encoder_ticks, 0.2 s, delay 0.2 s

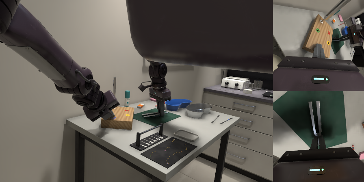R joints 77 46 -111 41 -66 5 -161, 524 -546 17, -6 -19 -98, 94 -34 1, 5. L joints 69 -10 -117 47 -4 3 132, 570 -270 53, 32 -75 -57, -49 -65 58, 0. Torso joints 721. Camera 35 201 297, 65 -74 -20, -74 -67 7
2927,2573,789,2511,1294,2102,222,5,2838,1930,717,2587,1999,2084,3550,0,721

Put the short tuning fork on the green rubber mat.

2924,2569,787,2505,1294,2101,222,30,2835,1926,716,2581,1997,2086,3550,0,721
